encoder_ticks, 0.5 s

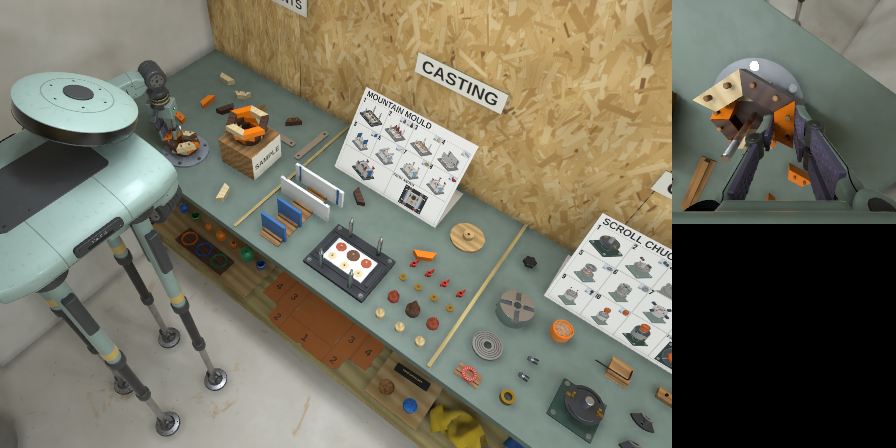R joints -113 104 70 125 67 97 134, 474 263 78, 0 0 -100, -50 87 0, 24. Torso joints 605. Base. Camera -208 -934 1318, 49 33 -81, 62 -78 5
768,3237,2848,3469,2808,3154,3570,24,605,0,0,2048

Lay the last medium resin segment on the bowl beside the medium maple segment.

769,3245,2831,3458,2793,3166,3572,31,605,0,0,2048
